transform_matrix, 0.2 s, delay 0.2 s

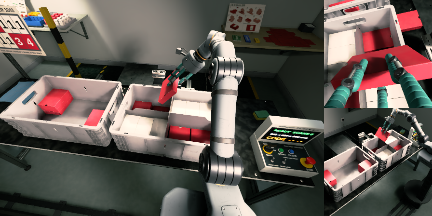R 671 241 346, -2 58 -81, 85 43 29, 45. Base. Head 10 49. Camera 18 182 871, 65 12 -75, 17 -98 0
matrix: -0.520 0.854 -0.016 0.671 0.690 0.431 0.581 0.241 0.503 0.291 -0.814 0.346; gripper: 0.045
base: 0.000 0.000 0.000
head: 0.175 0.848

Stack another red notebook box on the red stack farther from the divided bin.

matrix: -0.521 0.854 -0.016 0.671 0.690 0.431 0.582 0.241 0.503 0.292 -0.813 0.346; gripper: 0.014
base: -0.001 0.025 0.000
